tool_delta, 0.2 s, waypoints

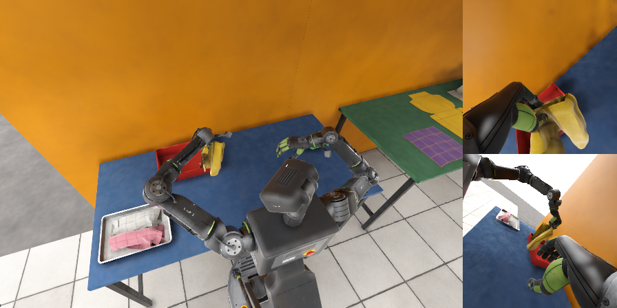R 252 824 718, -44 90 0, -90 -44 1, 52, tips 15 13 125, 21 81 125, 4 80 125, -13 81 122, -27 83 109. L -128 813 799, -3 99 14, 16 14 -98, 0, tips 16 -36 124, 22 -49 125, 6 -47 126, -12 -47 122, -28 -49 109. Base. Camera 1909, -1 74 67, 100 2 0

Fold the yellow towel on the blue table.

R500500500t500499500i500501500m500500500r500500500l500500500 L484482501500499496500t503465482i496521489m499510494r500500500l500500500 B500500500
